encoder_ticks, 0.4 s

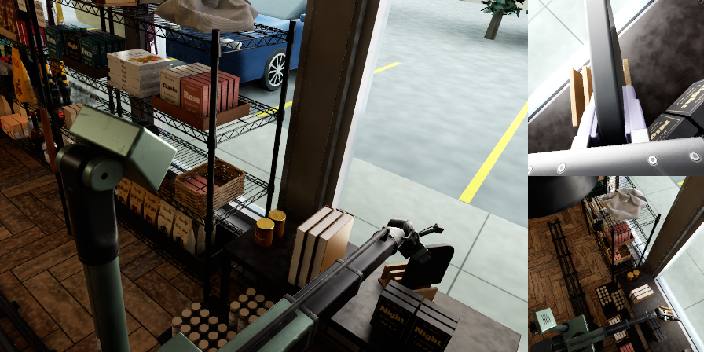R joints 4 187 187 -28 -53 -139, 927 -128 136, 57 -41 -71, -58 -82 1, 18. Torso joints 671. Base. Camera -257 -281 1007, 69 51 -51, 64 -77 10
2092,187,187,1733,1444,462,18,671,0,0,2048

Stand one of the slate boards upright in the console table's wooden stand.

2092,187,187,1733,1445,462,0,662,0,0,2048
